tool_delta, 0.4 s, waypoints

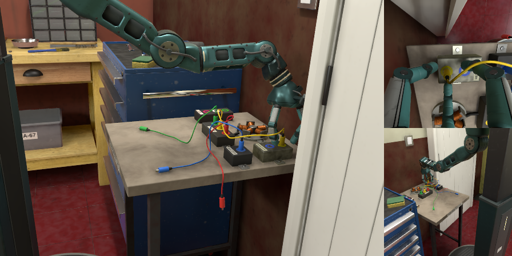R 270 391 960, 0 98 -17, -98 4 21, 48, tips 0 -30 153, 31 18 153, -27 16 153. Base. Camera 1246, 1 36 93, 100 -3 0

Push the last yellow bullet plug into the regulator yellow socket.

R503501491500500501497t500501500i498499500m500500500 B500500500
